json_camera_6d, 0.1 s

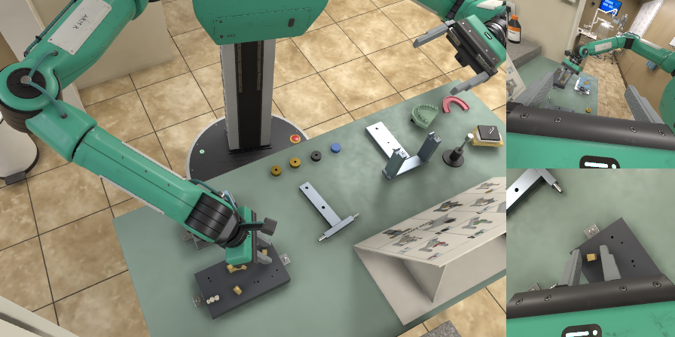R 26 181 898, 51 45 73, 1 85 -53, 29. L 359 -201 796, -87 44 -20, -48 -83 28, 110. Base. Camera 899, 0 -53 -85
{"right": {"position": [0.026, 0.181, 0.898], "rotation": [0.858, -0.282, -0.428, 0.014, 0.848, -0.529], "gripper": 0.029}, "left": {"position": [0.359, -0.201, 0.796], "rotation": [0.039, -0.342, -0.939, -0.485, -0.828, 0.282], "gripper": 0.110}, "base": [0.000, 0.000, 0.000]}

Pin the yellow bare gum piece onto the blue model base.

{"right": {"position": [0.026, 0.181, 0.898], "rotation": [0.859, -0.282, -0.428, 0.014, 0.848, -0.529], "gripper": 0.000}, "left": {"position": [0.359, -0.201, 0.796], "rotation": [0.038, -0.342, -0.939, -0.485, -0.828, 0.282], "gripper": 0.110}, "base": [0.000, 0.000, 0.000]}
